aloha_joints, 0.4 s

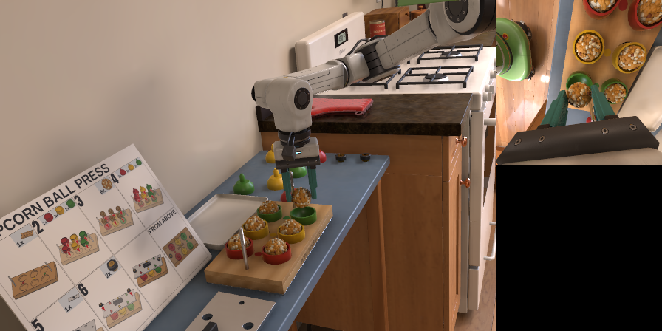R joints 55 67 -97 113 -114 93 -48, 699 44 97, 0 0 -100, 95 30 0, 45. Torso joints 492. Base. Camera 388 1077 598, 36 -86 -36, -93 -33 -14
[0.953, 1.167, -1.700, 1.974, -1.996, 1.616, -0.837, 0.47, 0.492, 0.000, 0.000, 0.000]

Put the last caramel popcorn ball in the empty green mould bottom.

[0.958, 1.135, -1.745, 1.940, -2.042, 1.577, -0.856, 0.45, 0.491, 0.000, 0.000, 0.000]
